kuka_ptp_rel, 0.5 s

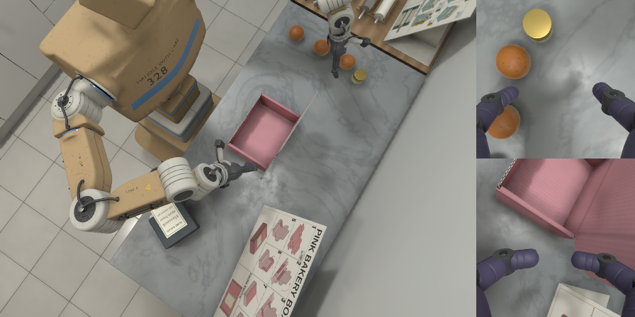R joints 108 38 -85 97 -71 19 125, 458 -145 169, 17 49 -85, 81 43 41, 29, tips 0 -24 130, 0 22 130. L joints 123 31 -126 81 -66 12 -116, 541 339 115, 32 8 -94, 25 -97 0, 76, tips 0 46 146, 0 -46 147. Torso joints 453. Base. Camera 533 -279 1068, -10 16 -98, 84 55 0

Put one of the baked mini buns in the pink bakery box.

R: PTP_REL {A1 -7.74, A2 8.79, A3 8.34, A4 0.53, A5 8.43, A6 3.80, A7 31.62}
R: GRIP(29.7)
L: PTP_REL {A1 -7.67, A2 5.89, A3 1.24, A4 -10.76, A5 2.62, A6 -1.59, A7 -14.17}
L: GRIP(75.7)
SET_torso({t1 0.9})
